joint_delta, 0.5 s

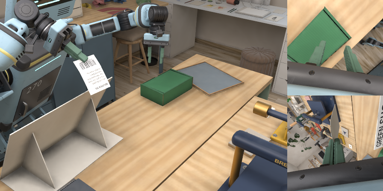R joints 141 49 -60 106 -104 96 -26, 538 -244 397, 80 11 -59, -60 22 -77, 0. L joints 131 48 -79 85 106 -98 -32, 559 269 181, 6 -25 -97, -96 -28 1, 43. Torso joints 384. Base. Camera 1088 -977 808, -37 77 -52, 90 43 0

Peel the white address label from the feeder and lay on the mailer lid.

R500500500499500500499499 L500499500499500500499500 B509588473
